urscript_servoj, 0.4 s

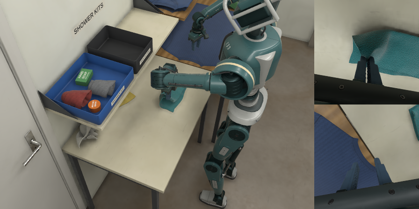R joints 96 67 -123 111 -97 64 -116, 389 -331 938, -1 1 -100, 33 94 1, 34. L joints 81 13 -122 89 -99 60 -98, 407 49 846, -1 6 -100, 1 -100 -6, 5. Torso joints 503. Base. Camera -87 1227 2255, 28 -59 -76, -91 -42 -1
servoj([1.6721, 1.1711, -2.1420, 1.9313, -1.6979, 1.1084, -2.0292]) # right
rq_move(175) # right
servoj([1.4217, 0.2189, -2.1276, 1.5468, -1.7300, 1.0408, -1.7166]) # left
rq_move(243) # left
set_torso([0.503])
set_base([0.000, 0.000, 0.0000])

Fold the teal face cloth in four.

servoj([1.6719, 1.1706, -2.1419, 1.9318, -1.6984, 1.1085, -2.0281]) # right
servoj([1.4103, 0.2648, -2.1285, 1.5700, -1.7493, 0.9918, -1.7322]) # left
